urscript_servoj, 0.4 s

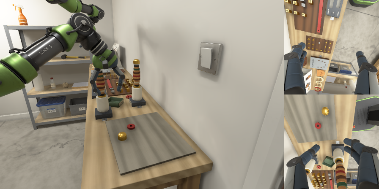R joints -32 6 112 -23 -82 -146, 499 -9 177, 5 3 -100, -99 9 -4, 63, tips 0 -40 146, 12 39 147, -12 40 147. L joints 43 76 11 -29 -115 -48, 533 707 297, 0 0 -100, -100 0 0, 126, tips 0 75 145, 12 -74 147, -12 -74 147. Torso joints 780. Base. Camera 385 -601 383, 37 86 -36, 92 -40 0
servoj([-0.5589, 0.1003, 1.9538, -0.4070, -1.4227, -2.5490]) # right
rq_move(128) # right
set_thumb([0.000, -0.040, 0.146]) # right
set_index([0.012, 0.039, 0.147]) # right
set_middle([-0.012, 0.040, 0.147]) # right
servoj([0.7492, 1.3180, 0.1836, -0.5020, -2.0018, -0.8445]) # left
rq_move(0) # left
set_thumb([0.000, 0.075, 0.145]) # left
set_index([0.012, -0.074, 0.147]) # left
set_middle([-0.012, -0.074, 0.147]) # left
set_torso([0.780])
set_base([0.000, 0.000, 0.0000])

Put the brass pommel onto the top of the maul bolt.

servoj([-0.3698, 0.0193, 1.8154, -0.3095, -1.1971, -2.6564]) # right
rq_move(158) # right
set_thumb([0.000, -0.031, 0.145]) # right
set_index([0.012, 0.030, 0.146]) # right
set_middle([-0.012, 0.031, 0.146]) # right
servoj([0.7492, 1.3115, 0.1971, -0.5036, -2.0076, -0.8481]) # left
